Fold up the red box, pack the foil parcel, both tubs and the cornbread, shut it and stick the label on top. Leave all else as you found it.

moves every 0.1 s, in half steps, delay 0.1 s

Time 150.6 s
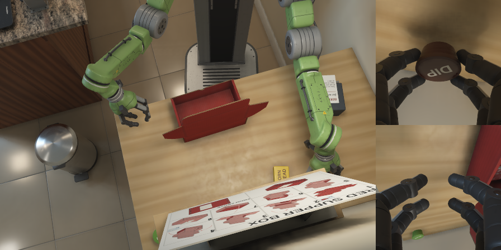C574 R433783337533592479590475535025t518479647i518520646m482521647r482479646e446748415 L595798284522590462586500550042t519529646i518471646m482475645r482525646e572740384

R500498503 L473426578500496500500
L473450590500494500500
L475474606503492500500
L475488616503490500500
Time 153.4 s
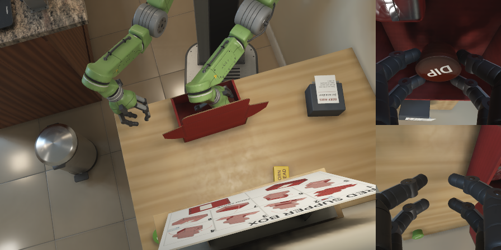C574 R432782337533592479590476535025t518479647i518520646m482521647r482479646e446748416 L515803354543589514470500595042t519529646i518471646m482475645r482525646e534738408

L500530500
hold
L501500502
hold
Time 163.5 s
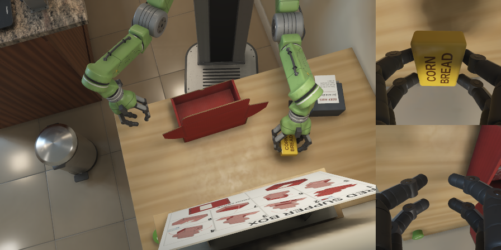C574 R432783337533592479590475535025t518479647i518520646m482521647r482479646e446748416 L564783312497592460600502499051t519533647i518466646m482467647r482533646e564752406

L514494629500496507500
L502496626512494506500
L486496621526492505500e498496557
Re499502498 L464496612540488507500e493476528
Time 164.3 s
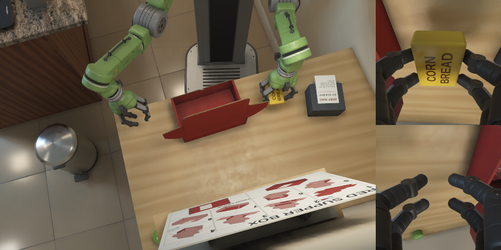C574 R432783337533592479590475535025t518479647i518520646m482521647r482479646e446748415 L553782357495599488599507514051t519533647i518466646m482467647r482533646e562751435

L378498504495492496500
L372498493488492494500
L372498489486492495500
L372496489485492496500
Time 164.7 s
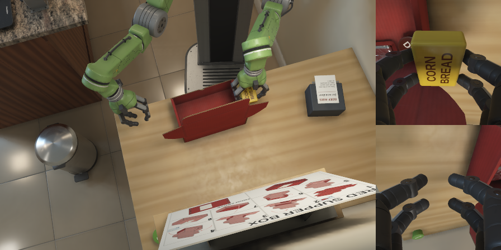C574 R432783337533592479590476535025t518479647i518520646m482521647r482479646e446748415 L528782357500599484598503521051t519533647i518466646m482467647r482533646e557749433

L372496489484492495500
L370496490484492495500
L373498490484492495500
L384508489486494495500
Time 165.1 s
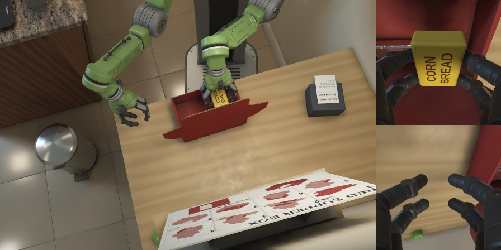C574 R432783337533592479590476535025t518479647i518520646m482521647r482479646e446748415 L501782354506596474596501526051t519533647i518466646m482467647r482533646e546748427

L403522490488496497500
L437550492492496499500
L471576494
L495592496
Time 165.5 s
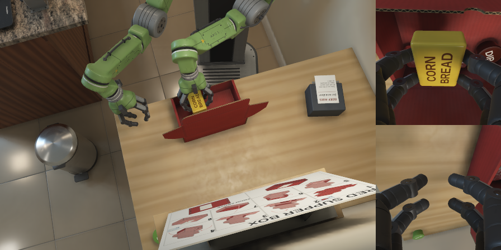C574 R432783337533592479590475535025t518479647i518520646m482521647r482479646e446748415 L484789351511594468595499530051t519533647i518466646m482467647r482533646e534746422

L503594498
L504578499
L503556500
L503528500
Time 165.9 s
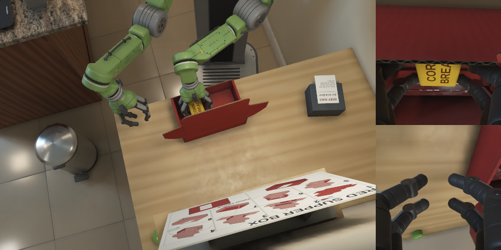C574 R432783337533592479590476535025t518479647i518520646m482521647r482479646e446748415 L483807351511594468595499530051t519533647i518466646m482467647r482533646e534752423

hold
hold
hold
hold
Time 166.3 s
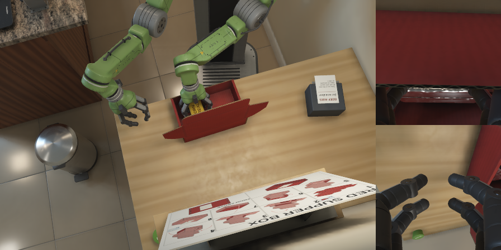C574 R432783337533592479590475535025t518479647i518520646m482521647r482479646e446748415 L484809351510594468595500530051t519533647i518466646m482467647r482533646e535753423

hold
L502500499
hold
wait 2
Lt500496499i500505499m500505499r500495499
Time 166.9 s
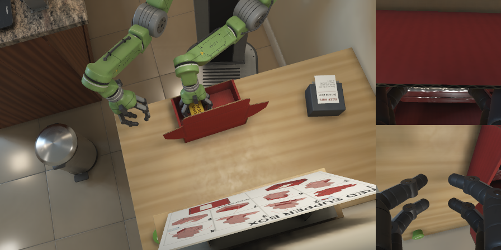C574 R432783337533592479590475535025t518479647i518520646m482521647r482479646e446748415 L484809350510594468595500530051t519533647i518466646m482467647r482534646e535753423

Lt500501500i500501500m500501500r500500501
Li500499500m500499500r500501500
Lt500502500i500498500m500498500r500502500
Lt500502500i500497500m500498500r500502499
Lt500503500i500497500m500497500r500503500
Lt500505500i500493500m500495500r500504500
Lt500504500i500493501
Li500492501
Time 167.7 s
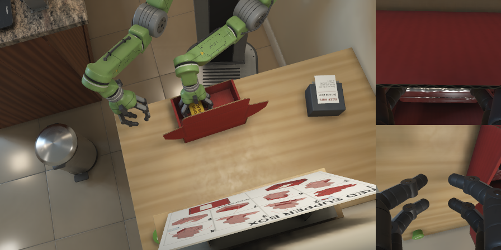C574 R432783337533592479590475535025t518479647i518520646m482521647r482479646e446748415 L484809350510594468595500530058t519538647i518464646m482463647r482538647e535753423

hold
R502498503498502501500 L501474504i500494500
R504498505497506502500 L498426511i500495500
R506498505498508504500 L498386514i500501500
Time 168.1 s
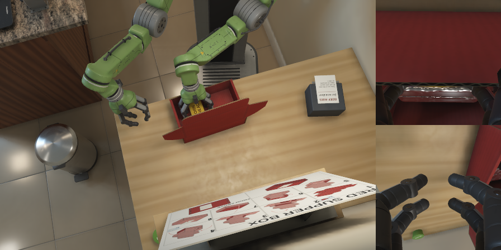C574 R432783337533592479590476535025t518479647i518520646m482521647r482479646e446748416 L484808351510594468595500530067t519540647i518457647m482460647r482539647e535753423

R508496507498510504500 L498374517i500504500
R508496507498510504500 L524396519503504500500
R505498506496510505500 L572442523510508500500
R506498505496510505500 L611478524517512500500
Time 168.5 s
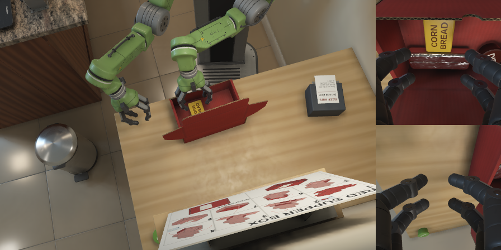C574 R433783338529592475593479529025t518479647i518520646m482521647r482479646e448750418 L484785354509594468596501529066t519540647i518459647m482460647r482539647e535746423

R508498507496508505500 L624488525517514500500
R508498507498508504500 L625490524517514500500e562508529
R505498506498510504500 L624492522519514498500
R504498505498510504500 L622494516519514498500
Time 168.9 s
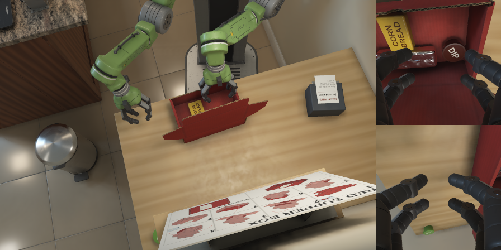C574 R434783339524593471596482524025t518479647i518520646m482521647r482479646e450752421 L508781359505597478598499519065t519540647i518459647m482460647r482539647e549747430

R504498505496510505500 L623496508517514500500
R505500506496508505500 L624502499517512500500
R508500507497508502500 L625504496517512500500
R506498505497510502500 L626504495517512500500
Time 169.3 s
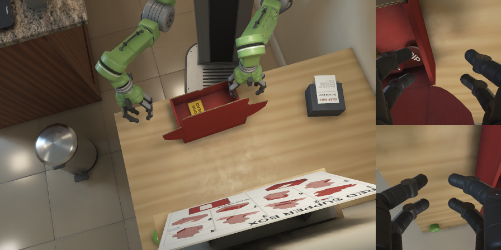C574 R434783339519593468598486517025t518479647i518520646m482521647r482479646e452754424 L532781361503599489600498509065t519540647i518460647m482460647r482539647e557746434

R505498506496510505500 L625502494516514501500
R505498506496510505500 L624504495514514499500
R505500506498510504500 L624504495516512498500
R505498506498510504500 L622502493516512498500
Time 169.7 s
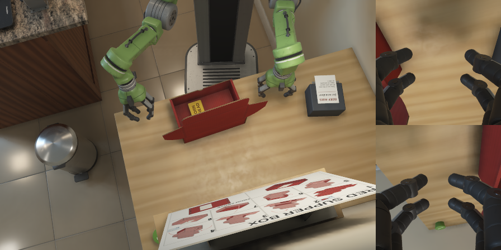C574 R435782340514592464599489510025t518479647i518520646m482521647r482479646e455756427 L558782360501600501600499499065t519540647i518460647m482460647r482539647e562744432

R505500506498508504500 L622502493514512499500
R505500506498508504500 L622502493514514499500
R505498506496510505500 L624502495514514499500
L596502495512510499500
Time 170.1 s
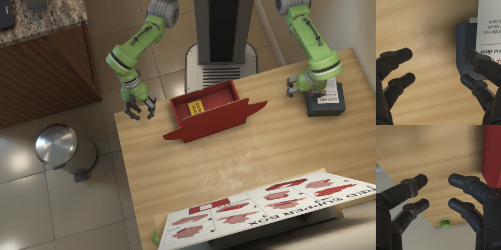C574 R436783341509592462600492504025t518479647i518520646m482521647r482479646e456757430 L583783358501599512599500490065t519540647i518460647m482460647r482539647e568740424

R502498503498504501500 L550500500
hold
hold
hold
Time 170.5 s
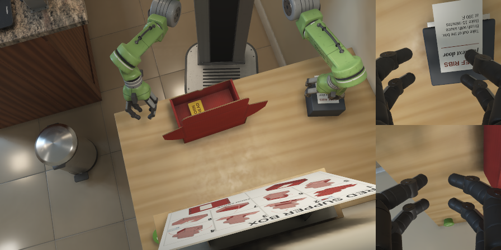C574 R437782341506592461600493500025t518479647i518520646m482521647r482479646e457757431 L597783358502599517599501486065t519540647i518460647m482460647r482540647e572738419

hold
hold
R500502500 L499500498
L497498500
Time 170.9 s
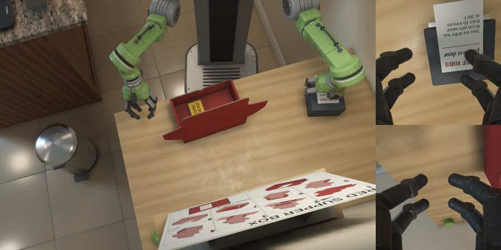C574 R436782341506592461600493500025t518479647i518520646m482521647r482479646e457757431 L596783358502599517599500486065t519540647i518460647m482460647r482540647e572738419

hold
hold
hold
B500499500
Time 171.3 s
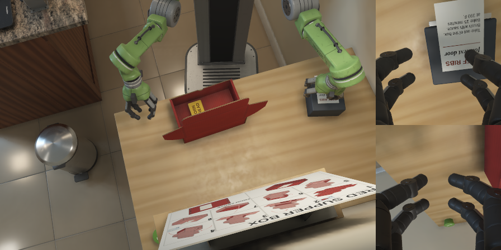C574 R436783341506592461600493500025t518479647i518520646m482521647r482479646e457758431 L596783358502599517599500485065t519540647i518460647m482460647r482540647e572738419

B501495503
B503487509
B505477516
B507468523
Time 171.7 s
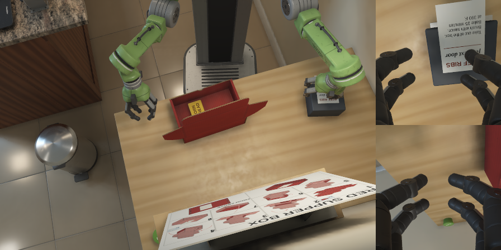C574 R436782339507592461600494502025t518479647i518520646m482521647r482479646e455758430 L595783359501599517599501487065t519540647i518460647m482460647r482540647e570738419

B509460528
B511452533
B513446538
B514442542
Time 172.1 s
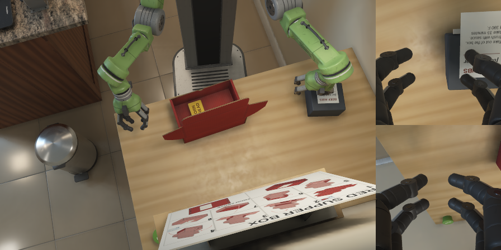C574 R429783329510592462599493511025t518479647i518520646m482521647r482479646e443758422 L586783362500599517600500496065t519540647i518460647m482460647r482540647e558738420

B515439544
B516436545
B516435546
B516437545
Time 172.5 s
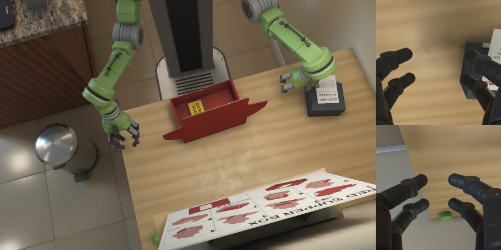C574 R422783312515592463597493523025t518479647i518520646m482521647r482479646e424758407 L573783365498599517600500509065t519540647i518460647m482460647r482540647e539738420

B515439544
B514442541
B513447538
B512453533
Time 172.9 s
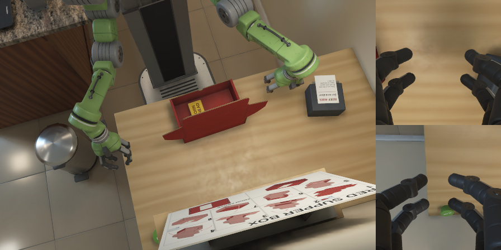C574 R416783295520592466593493535025t518479647i518520646m482521647r482479646e407758389 L560783367496599517598500521065t519540647i518460647m482460647r482540647e519738417

B509460528
B507468523
B505478516
B503487509
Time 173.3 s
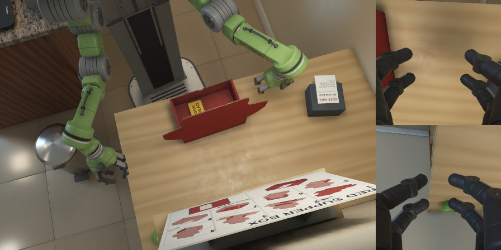C574 R414783284522592467590493542025t518479647i518520646m482521647r482479646e397758376 L552783366495599516596500529065t519540647i518460647m482460647r482540647e506738413

hold
hold
hold
L500500503
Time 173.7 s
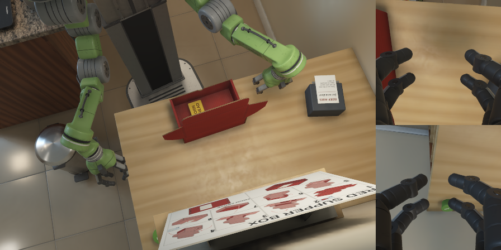C574 R415783283523592467590493543025t518479647i518520646m482521647r482479646e395758374 L552783367495599516596500530065t519540647i518460647m482460647r482540647e504738412

hold
hold
hold
hold
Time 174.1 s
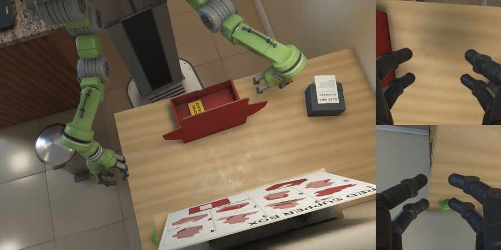C574 R415783283523592467590493543025t518479647i518520646m482521647r482479646e395758374 L552783367495599516596500529065t519540647i518460647m482460647r482540647e504738412

hold
R529506468498504501500t500498500i500502500m500502500r500499500
R557514432497508502500t500493500i500508500m500507500r500493500
R568518414495510504500t500487500i500513500m500513500r500487500
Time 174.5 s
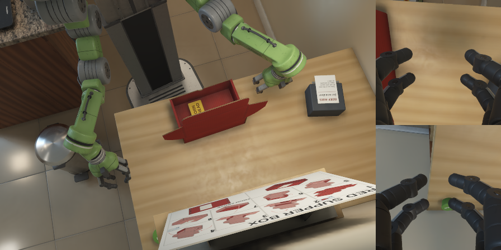C574 R418784279522592467591494542027t518478647i518521646m482522647r482479646e396757372 L551783367495599516596500529065t519540647i518460647m482460647r482540647e504738412

R568518414494510502500t500484500i500517500m500517500r500483500
R566516421494508502500t500482500i500518500m500518500r500481500
R562514426494508502500t500483500i500518500m500517500r500482500
R559512428494508502500r500488500
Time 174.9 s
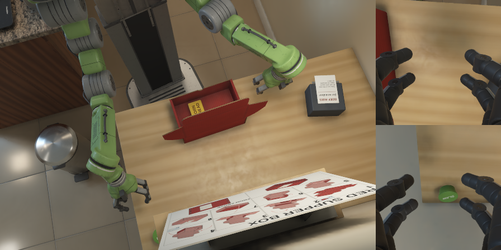C574 R432788261517591463593497536064t518459647i518539646m482540647r482460647e402755357 L552783367495599516596500529065t519540647i518460647m482460647r482540647e504738412

R558512431494508502500i500507500
R558512431494508502500
R554512435494508502500
R533506460
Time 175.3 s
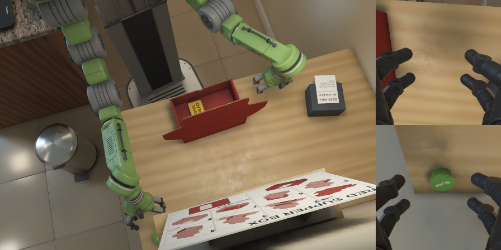C574 R444791246513591460595499531082t518451647i518549646m482548647r482451647e410749345 L552783367495599516596500529065t519540647i518460647m482460647r482540647e504738413

R513502488
hold
hold
hold
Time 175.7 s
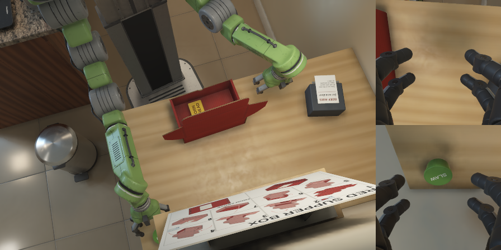C574 R447792243513590458596500529082t518451647i518549646m482548647r482451647e413746341 L552783367495599516596500529065t519540647i518460647m482460647r482540647e504738413

R498498501
R503518488t500505500i500495500m500496500r500505500
R510552467t500510500i500487500m500488500r500513500
R512568459t500503500i500498500m500499500r500502500
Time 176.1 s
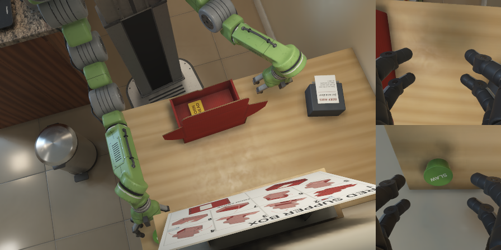C574 R448794241513590458596500529078t518453647i518547646m482547647r482453647e413746340 L552783367495599516596500529065t519540647i518460647m482460647r482540647e504738412

R509560466t500504500i500492500m500493500r500507500
R506546475t500498500i500503500m500503500r500497500
R505538484
R503526490
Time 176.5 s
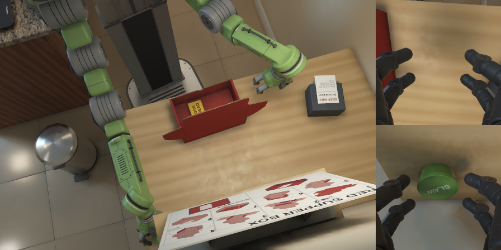C574 R450807233513590459596500529068t518457647i518541647m482542647r482459647e415742333 L552783367495599516596500529065t519540647i518460647m482460647r482540647e504738413

R500512497
hold
hold
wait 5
Rt500505500i500494500m500495500r500505500
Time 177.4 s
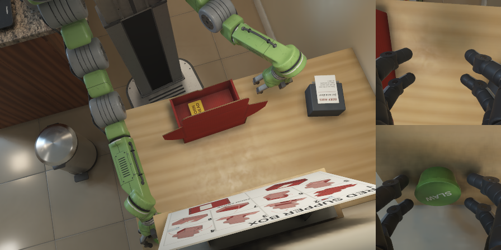C574 R451810232513590458596500529072t518456647i518544647m482544647r482456647e416740330 L552783367495599516596500529065t519540647i518460647m482460647r482540647e504738413

Rt500511500i500489500m500489500r500511500
Rt500512500i500488500m500489500r500512500
Rt500512500i500488500m500488500r500512500
Rt500512500i500488500m500487500r500512500
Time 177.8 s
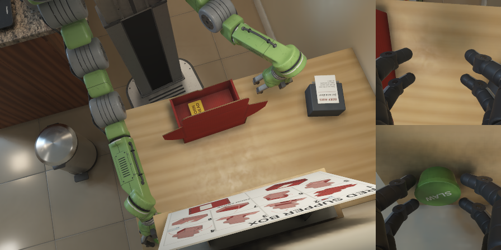C574 R451810232513590458596500529051t518467647i518534647m482535647r482466647e416740330 L552783367495599516596500529065t519540647i518460647m482460647r482540647e504738413

R500498503t500504499i500495499m500495499r500505499
Rt500506498i500491498m500492498r500507498
Rt500509497i500485496m500490496r500510497
R495472514
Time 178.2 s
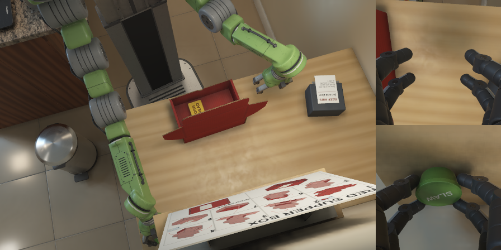C574 R451810232513590458596500529044t519471647i518530647m482527646r482474646e416740330 L552783367495599516596500529065t519540647i518460647m482460647r482540647e504738413

R490428533m500492498r500508498
R484398552i500487497
R482394563497500500500
R482412576497502500500
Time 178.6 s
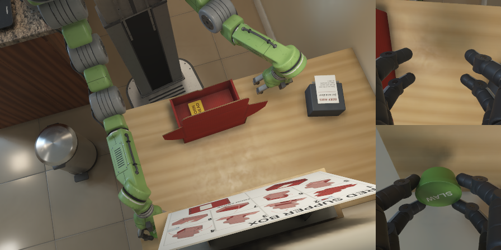C574 R448795239513590458596500529043t519471647i518530646m482526646r482474646e414744337 L552783367495599516596500529065t519540647i518460647m482460647r482540647e504738413

R482436589494502499500
R480462603492500499500e474548589
R478484617490500500500e468556604
R476496625490500500500e462552616
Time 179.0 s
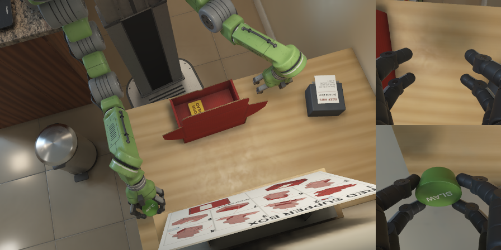C574 R444783258513587452596501529043t519471647i518530646m482526646r482474646e409752353 L552783367495599516596500529065t519540647i518460647m482460647r482540647e504738413

R476500628489502498500e457544622
R479502628492502499500e454532619
R480502627494500499500e452520613
R485500626504498499500e458508594
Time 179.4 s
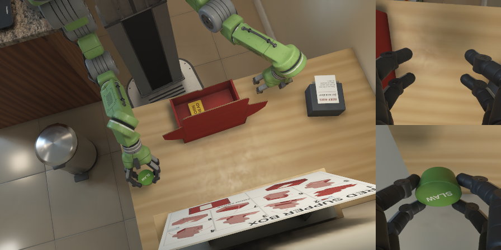C574 R440783284513583446596502527043t519471647i518530646m482526646r482474646e401762379 L552783367495599516596500530065t519540647i518460647m482460647r482540647e504738412

R489498626518494501500
R501496622528492501500
R515496616536492501500
R534496609533494500500
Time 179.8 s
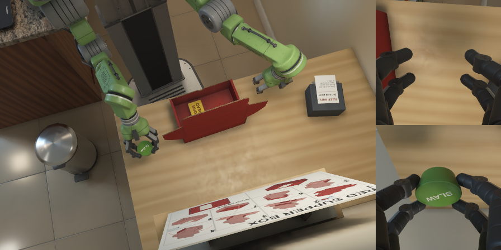C574 R439783310515589457595499531043t519471647i518530646m482526646r482474646e393761395 L552783367495599516596500529065t519540647i518460647m482460647r482540647e504738412

R555496596524494502500
R578496584514496502500
R597496572504500502500
R608496567497502500500
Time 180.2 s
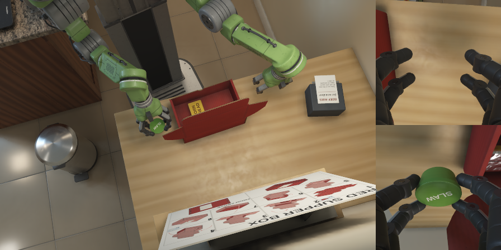C574 R452783329515594470594496534043t519471647i518530646m482526646r482474646e391756396 L552783367495599516596500529065t519540647i518460647m482460647r482540647e504738412

R612496566494502499500
R611496564494500499500
R614496565494500499500e568494481
R611496564494502499500e578492487
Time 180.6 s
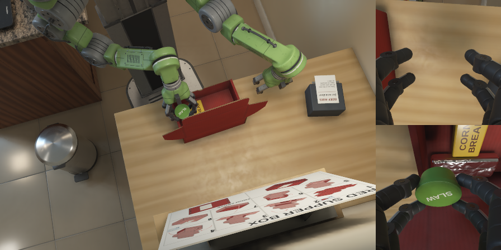C574 R474782342513593466595498533043t519471647i518530646m482526646r482474646e399754391 L552783367495599516596500529065t519540647i518460647m482460647r482540647e504738412

R611496564494502499500e584486495
R604500562494500499500t500510497i500486496m500494499e581484502
R594512555496500498500e572490506
R569536538
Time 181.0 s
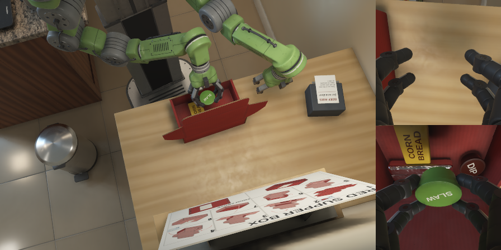C574 R497782355512591461595501531043t519471646i518530646m482526646r482475646e416752389 L552783367495599516596500529065t519540647i518460647m482460647r482540647e504738412

R539564518499500498500
R514586505
R502596499
R498586497
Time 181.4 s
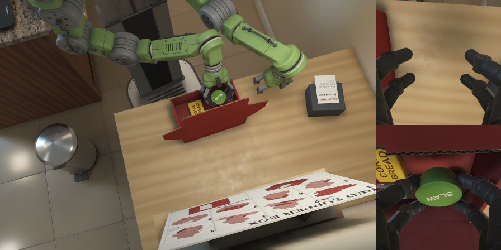C574 R505797358512591460595501531043t519471646i518530646m482526646r482475646e422754390 L552783367495599516596500529065t519540647i518460647m482460647r482540647e504738412

R498566497
R497540500
hold
R494512502
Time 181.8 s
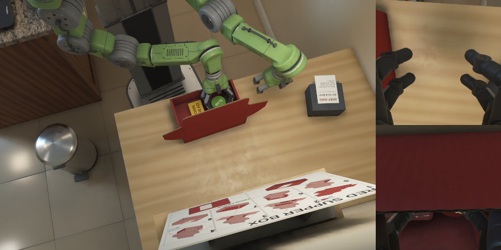C574 R505808358513591460595500531043t519471646i518530646m482526646r482475646e421758390 L552783367495599516596500529065t519540647i518460647m482460647r482540647e504738412

R499500498
hold
Rt500505499i500493498m500497499r500504499
Rt500499500i500499500m500499500r500501500
Ri500501500m500501500r500499500
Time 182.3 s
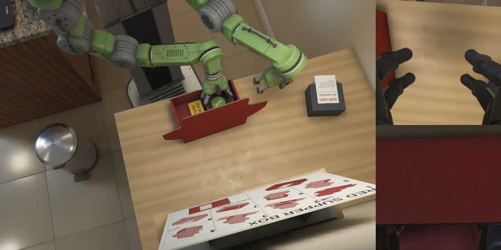C574 R505809357513591461595500531044t519471646i518531646m482526646r482474646e420758390 L552783367495599516596500529065t519540647i518460647m482460647r482540647e504738412

Rt500498500i500501500m500502500r500498500
Rt500498500i500502500m500503500r500498500
Rt500497500i500503500m500503500r500497500
Rt500496500i500505500m500507500r500493500
Ri500504500
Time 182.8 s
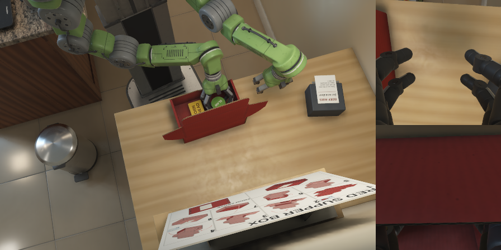C574 R505809357513591461595500531049t519468646i518533646m482529646r482472646e420758390 L552783367495599516596500529065t519540647i518460647m482460647r482540647e504738412

Ri500502500
Rr500497500
R496472505m500501501r500498501
R496426511
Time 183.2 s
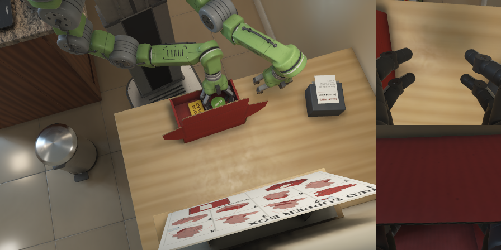C574 R505809357513591461595500531055t519465646i518536646m482534646r482466646e420758390 L552783367495599516596500529065t519540647i518460647m482460647r482540647e504738412

R492392513
R487384510
R465406496500498500500
R430444477500496500500
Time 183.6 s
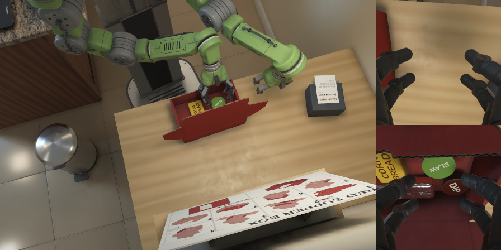C574 R504790360513591461595500531055t519465646i518536646m482535647r482464647e421753391 L552783367495599516596500529065t519540647i518460647m482460647r482540647e504738412

R402476459500494500500
R387488450499494498500
R383492448499494498500
R383496450498494501500
